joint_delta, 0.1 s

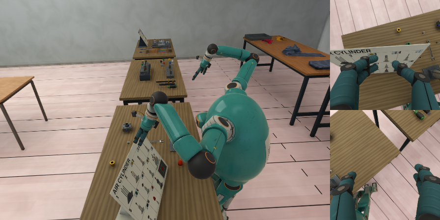R joints 83 126 -45 125 -68 84 -50, 330 -421 344, 41 -8 -91, -18 -98 1, 126, tips 0 -75 146, 12 74 147, -12 74 147. L joints 132 121 -87 127 -77 95 -47, 331 422 339, 42 8 -91, 16 -99 -1, 30, tips 0 24 146, 12 -23 147, -12 -23 147. Torso joints 478. Base. Camera -124 1051 940, 39 -77 -51, -90 -44 -3

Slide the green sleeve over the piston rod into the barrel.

R500501499499500499499500t500500500i500500500m500500500 L500499500500500500501499t500501500i500500500m500500500 B499486521
